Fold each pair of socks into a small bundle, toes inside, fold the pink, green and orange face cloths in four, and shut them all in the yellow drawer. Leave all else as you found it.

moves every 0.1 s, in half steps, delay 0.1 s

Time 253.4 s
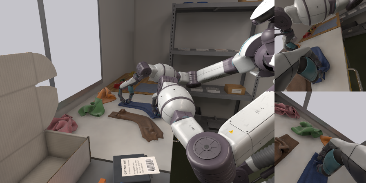C519 R484613533501600499403501524019t521538653i530578654m506578655e610584574 L535615486499600503532503405000t521448651i529429653m506430653e553584348

R488502503499500496500t500498500i500501500m500501500
R490500503t500496500i500504500m500504500
R494502502501500498500t500494500i500507500m500506500
R496506501t500491500i500509500m500509500
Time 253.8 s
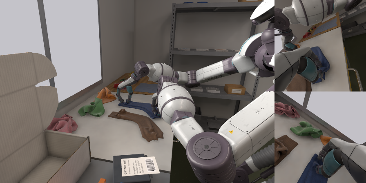C519 R482613534503600499403503524031t521532653i530584654m506584654e608583573 L535615486499600503532503405000t521448651i529429653m506430653e553584348

R498508501
R498514501
R498516501
R500516500
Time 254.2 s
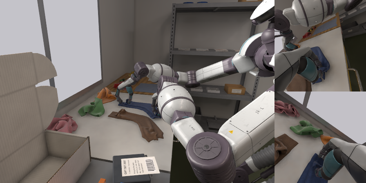C519 R482616533503600500403503524041t521527653i530589654m506589655e608584573 L535615486499600503532503405000t521448651i529429653m506430653e553584348

R500512500
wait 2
Rt501499500
hold
Rm500501500
R500506500t500502500i500498500m500498500
R504506499t501504500
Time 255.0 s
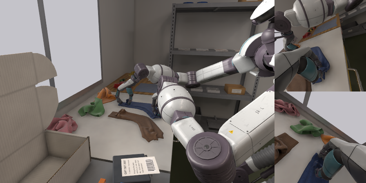C519 R482616534503600500403503524042t521527653i530589654m506589654e608584572 L535615486499600503532503405000t521448651i529429653m506430653e553584348

R506506498t500501500i500500501m500499500
R506506498t500503500i500497500m500497500
R506506498t500503500i500495500m500495500
R506506498t500503500i500494500
